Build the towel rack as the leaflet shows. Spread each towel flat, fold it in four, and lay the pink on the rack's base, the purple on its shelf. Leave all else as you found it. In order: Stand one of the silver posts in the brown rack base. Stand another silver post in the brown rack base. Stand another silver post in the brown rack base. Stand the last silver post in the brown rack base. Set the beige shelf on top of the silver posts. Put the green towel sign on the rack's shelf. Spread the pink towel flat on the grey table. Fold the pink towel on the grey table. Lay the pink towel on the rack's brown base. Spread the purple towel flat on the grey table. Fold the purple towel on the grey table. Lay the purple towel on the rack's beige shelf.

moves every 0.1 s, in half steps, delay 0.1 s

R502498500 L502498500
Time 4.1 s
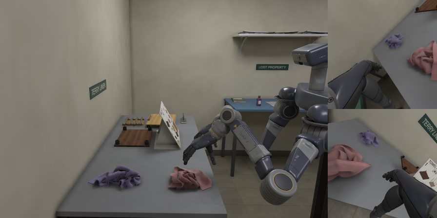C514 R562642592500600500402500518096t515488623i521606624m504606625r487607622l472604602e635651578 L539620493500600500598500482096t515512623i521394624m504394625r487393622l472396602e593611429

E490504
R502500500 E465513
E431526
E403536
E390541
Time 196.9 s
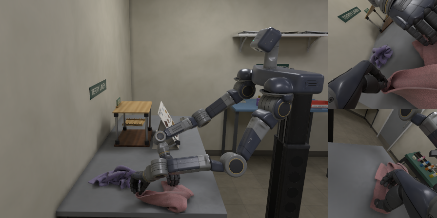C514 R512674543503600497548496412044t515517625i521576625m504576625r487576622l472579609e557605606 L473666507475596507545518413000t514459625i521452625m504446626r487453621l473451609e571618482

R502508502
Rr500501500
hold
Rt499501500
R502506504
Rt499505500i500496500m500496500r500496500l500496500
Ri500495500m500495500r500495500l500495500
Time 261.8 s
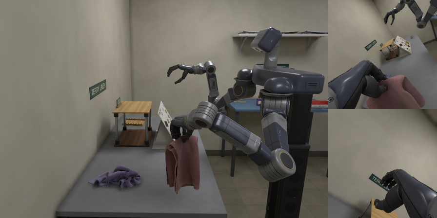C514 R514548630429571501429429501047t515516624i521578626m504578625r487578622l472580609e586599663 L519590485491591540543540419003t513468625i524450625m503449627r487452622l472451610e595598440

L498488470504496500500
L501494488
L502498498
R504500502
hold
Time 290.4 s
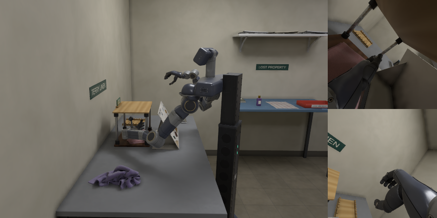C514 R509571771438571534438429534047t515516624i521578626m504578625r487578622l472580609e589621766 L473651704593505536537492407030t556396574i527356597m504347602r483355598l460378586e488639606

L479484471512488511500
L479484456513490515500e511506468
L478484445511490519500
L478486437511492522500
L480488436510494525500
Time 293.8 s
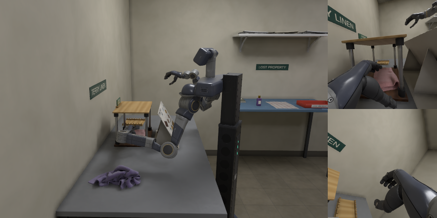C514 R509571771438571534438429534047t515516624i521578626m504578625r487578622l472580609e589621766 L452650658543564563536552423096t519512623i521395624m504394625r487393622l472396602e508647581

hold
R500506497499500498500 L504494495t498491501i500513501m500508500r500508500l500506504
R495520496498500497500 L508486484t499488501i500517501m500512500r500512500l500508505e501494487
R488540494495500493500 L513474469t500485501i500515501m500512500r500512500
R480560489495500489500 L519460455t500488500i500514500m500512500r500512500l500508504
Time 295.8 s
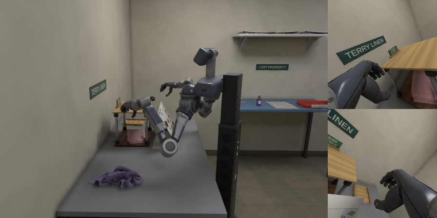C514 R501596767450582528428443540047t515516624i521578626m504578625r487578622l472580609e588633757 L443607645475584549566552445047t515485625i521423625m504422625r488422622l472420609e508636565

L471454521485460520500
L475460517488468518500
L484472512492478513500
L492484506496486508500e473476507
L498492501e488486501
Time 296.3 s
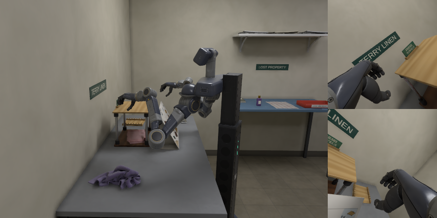C514 R501596767450582528428443540047t515516624i521578626m504578625r487578622l472580609e588633757 L435596650450582529571557459047t515485625i521423625m504422625r488422622l472420609e490623568

L500498497500498500500
hold
L502500499
hold
R503500500
R504498502
hold
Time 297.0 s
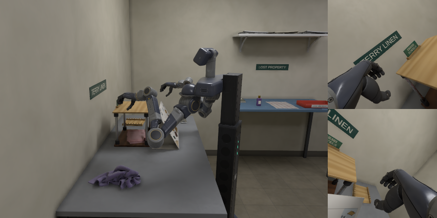C514 R501596768450582528428443540047t515516624i521578626m504578625r487578622l472580609e588633757 L435596650450582528572557460047t515485625i521423625m504422625r488422622l472420609e489623568

hold
hold
R502496499 L502494499
R502484499e499484498 L502484499e501484502
R502468499e500468497 L502468499e501470502
R504454499e498456501 L504454499e498458501
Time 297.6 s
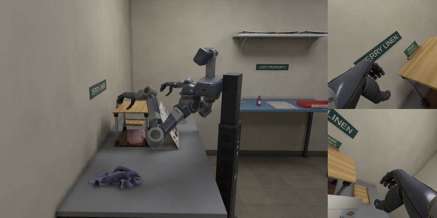C514 R501594768450582528428443540047t515516624i521578626m504578625r487578622l472580609e588632757 L435594650450582528572557460047t515485625i521423625m504422625r488422622l472420609e489621568

R504446499e494450509 L504446499e491450501
R502452499e495454506 L502452499e494454502
R500460500e498460501 L500460500e498460501
R502462499e499462498 L502462499e501462502
R502462499e499462498 L503460498e501462502
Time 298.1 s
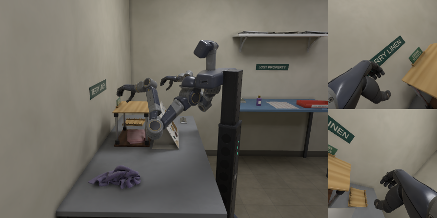C514 R501581768450582528428443540047t515516624i521578626m504578625r487578622l472580609e587617758 L435581650450582528572557460047t515485625i521423625m504422625r488422622l472420609e488606568

R502462499e500462497 L503462498e503464500
R503470498e504470492 L503470500e507470500
R504484499e506484491 L503484500e507484500
R503496500 L502496499
hold
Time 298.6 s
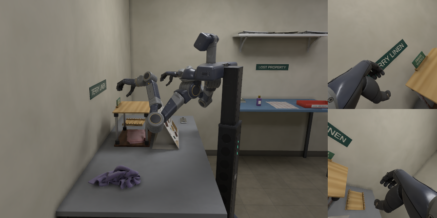C514 R501573768450582528428443540047t515516624i521578626m504578625r487578622l472580609e588611757 L435573650450582528572557460047t515485625i521423625m504422625r488422622l472420609e490600568

hold
hold
hold
R503498498 B498504504
B493512513
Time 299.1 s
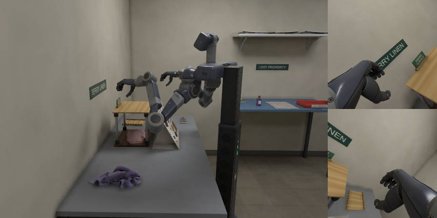C514 R501574768450582528428443540047t515516624i521578626m504578625r487578622l472580609e588611757 L435574650450582528572557460047t515485625i521423625m504422625r488422622l472420609e490600568

B487523524
B481532534
B476540542
B472546549
B469551555
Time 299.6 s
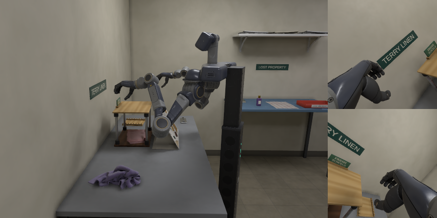C514 R489574743447582522424443532047t515516624i521578626m504578625r487578622l472580609e577611741 L436574619448582523576557468047t515485625i521423625m504422625r488422622l472420609e499600542

B467553558
B466554559
B467553558
B469550555
B472545550
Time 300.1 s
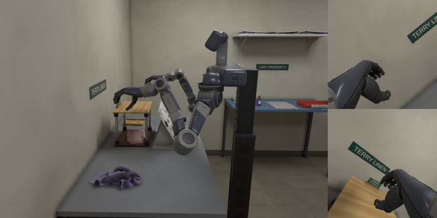C514 R474574685444582510419443515047t515516624i521578626m504578625r487578622l472580609e560611703 L449574552444582511581557485047t515485625i521423625m504422625r488422622l472420609e527600492

B476540543
B481532535
B486523525
B492514515
hold
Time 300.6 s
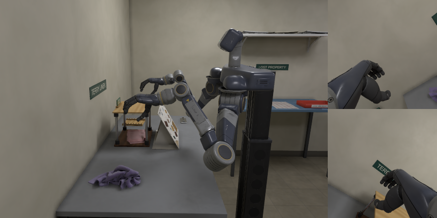C514 R471573642443582502418443501047t515516624i521578626m504578625r487578622l472580609e553611674 L468574507443582502582557498047t515485625i521423625m504422625r488422622l472420609e554600461

hold
hold
hold
hold
hold
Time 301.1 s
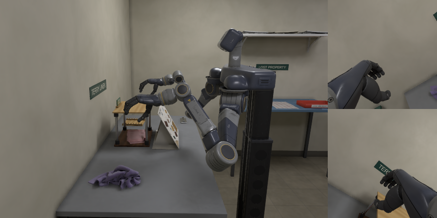C514 R470574643443582501418443501047t515516624i521578626m504578625r487578622l472580609e552611674 L467574508443582501582557498047t515485625i521423625m504422625r488422622l472420609e554600461

hold
hold
hold
Le495508507
Le482530530
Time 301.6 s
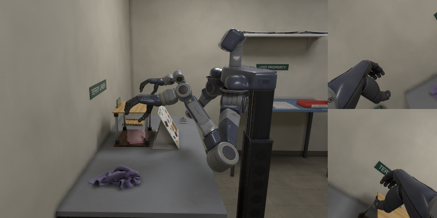C514 R471574642443582501418443501047t515516624i521578626m504578625r487578622l472580609e552611674 L468574507443582501582557498047t515485625i521423625m504422625r488422622l472420609e554600460

Le470548552
Le467552561
Le469546562
L502498500e470538564
Le472534564
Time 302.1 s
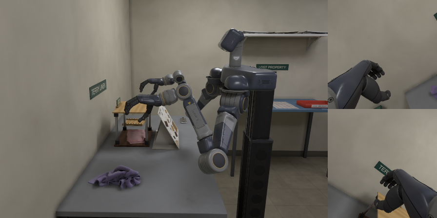C514 R471574642443582501418443501047t515516624i521578626m504578625r487578622l472580609e552611674 L468573507443582502582557498047t515485625i521423625m504422625r488422622l472420609e548611473

Le473528562
Le473524562
Le475520562
L502500500e485512542
Le494504517
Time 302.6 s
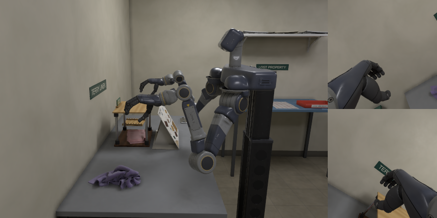C514 R471574642443582501418443501047t515516624i521578626m504578625r487578622l472580609e552611674 L468573507443582502582557498047t515485625i521423625m504422625r488422622l472420609e540619493

hold
hold
R501512490500498498500
R497530478501496494500
R493552461503494490500
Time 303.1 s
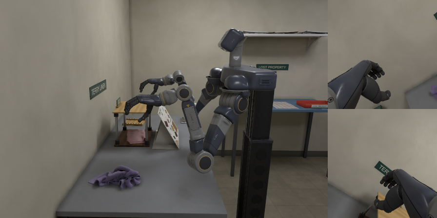C514 R471575642443582501418443501047t515516624i521578626m504578625r487578622l472580609e553612673 L468573507443582501582557498047t515485625i521423625m504422625r488422622l472420609e540619493

R489570447502492488500
R488580439502490486500
R488586437502488484500e506526471
R488588435504488483500e505522473
R488588435504488483500e503520471
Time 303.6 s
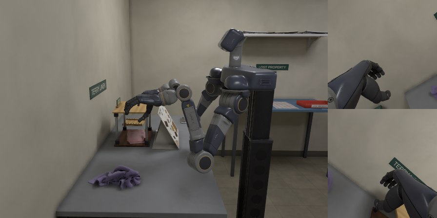C514 R467597625456590498411456491047t515516624i521578626m504578625r487578622l472580609e554620664 L468573507443582501582557498047t515485625i521423625m504422625r488422622l472420609e539619493

R488586435502488484500e501518472
R488588435502490484500e497514472
R488588435502490484500e493510475
R488586435502488484500e487506477
R486588435502488484500e483504478
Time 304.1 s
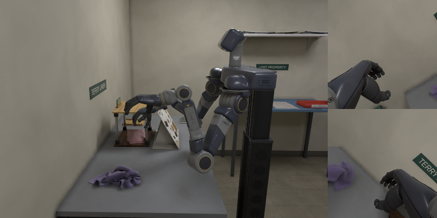C514 R464620609470595497406470481047t515516624i521578626m504578625r487578622l472580609e553623658 L468573507443582501582557498047t515485625i521423625m504422625r488422622l472420609e540619493

R486588437502490486500e477500479
R488586437502490486500
R488586437502488484500
R488584437502488486500
R489576443502490488500
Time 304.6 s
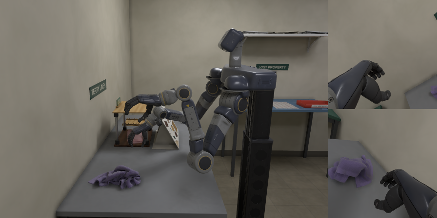C514 R460645591486599497406486470047t515516624i521578626m504578625r487578622l472580609e547623651 L468573507443582501582557498047t515485625i521423625m504422625r488422622l472420609e539619493

R491556459501494490500
R495534474501496494500
R499516488
hold
hold
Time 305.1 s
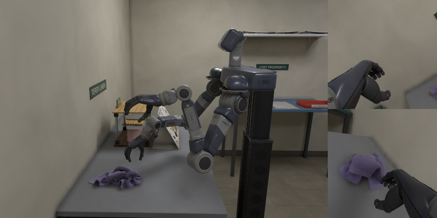C514 R458660580495600499407495465047t515516624i521578626m504578625r487578622l472580609e541622646 L468574507443582501582557498047t515485625i521423625m504422625r488422622l472420609e539619493

hold
R494504497500504500500t500504500i500495500m500496500r500496500l500496500
R485512490500506498500t500505500i500497500m500499500
R471522481500512498500t500503500i500497500m500497500
R463530478500516498500t500505499i500497499
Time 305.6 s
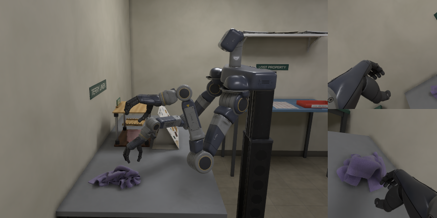C514 R454662578496600499405496470041t515520624i521575626m504576625r487574622l472576609e537620642 L468573507443582501582557498047t515485625i521423625m504422625r488422622l472420609e539619493

R463532478498516500500t501511498i500493499m500496499
R467530480498514500500t500499500i500499500m500499500
R480530488500508500500i500502501 L504498501
R492528497t499494501e489492489
R498524500
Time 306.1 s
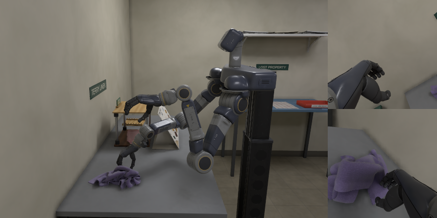C514 R447671574497600499402497479037t515521624i521573626m504573625r487574622l472576609e532617635 L468574507443582501582557498047t515485625i521423625m504422625r488422622l472420609e539619493

R502520500
R504514501
R502508502
R502504502500502500500
Ri500500499
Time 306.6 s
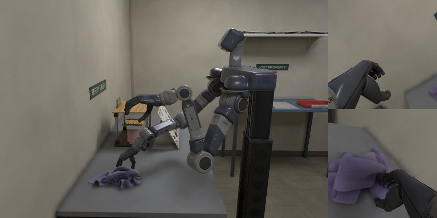C514 R447674574496600499402496480038t515520624i521573626m504573625r487574622l472576609e531617634 L468573507443582501582557498047t515485625i521423625m504422625r488422622l472420609e540619493

hold
hold
Rt501504500i500497500m500496500r500496500l500495500
Rt501505500m500495500r500495500
R502506502i500497500m500495500r500495500l500495500
Rt500504500i500496500m500495500r500495500l500495500
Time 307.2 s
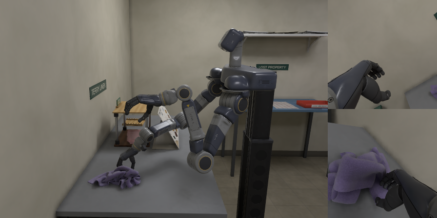C514 R447675574496600499402496480032t515522624i521570625m504570625r487570622l472572609e531617634 L468574507443582502582557498047t515485625i521423625m504422625r488422622l472420609e540620493

Rt500504500m500495500r500495500l500495500
Rt500504500i500496500m500495500r500495500l500495500
Rt500505500i500496500m500495500r500495500l500495500
Rm500495500r500495500l500495500
Rt501505500i500496500m500495500r500495500l500495500
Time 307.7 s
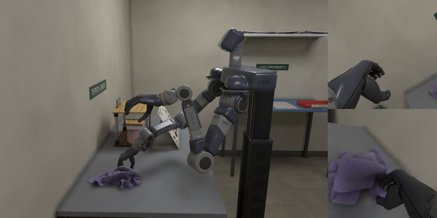C514 R446675573496600499402496480021t514527624i521564625m504562625r487561622l472563609e531617634 L468573507443582501582557498047t515485625i521423625m504422625r488422622l472420609e540620493

Rt501505500i500496500m500495500r500495500l501495500
R504508503t500505500m500494500r500495500l501495500
Rt500505500i500496501m500494500r500495500l500495500
Rt500506500m500494500r500495500l500495500
Rt500506499i500495500m500494499r500495500l500495500
